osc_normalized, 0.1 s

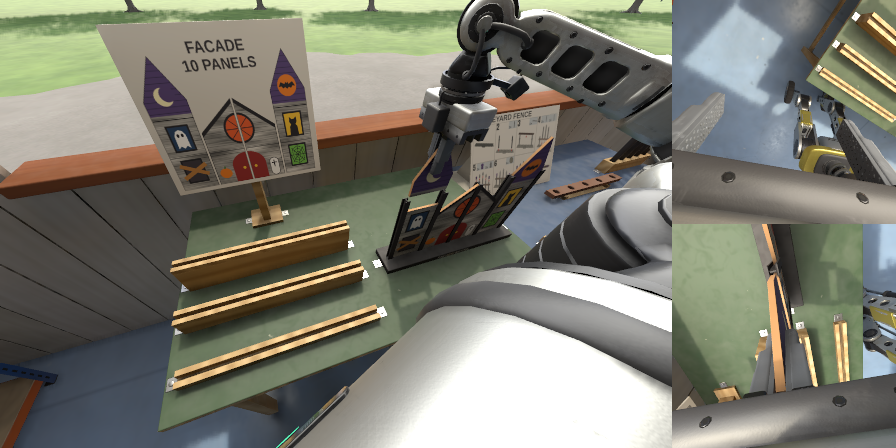R 292 -427 309, 0 0 -100, -95 32 0, 5. L 401 331 559, 0 0 -100, 0 -100 0, 110. Base. Head -37 47. Camera 104 -48 550, 55 -41 -73, -60 -80 0

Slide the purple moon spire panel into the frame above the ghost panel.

[-0.001, 0.000, -0.007, 0.000, 0.000, 0.000, 1.00, 0.000, 0.000, 0.000, 0.000, 0.000, 0.000, -1.00, 0.000, 0.000, 0.000, 0.000, 0.000]
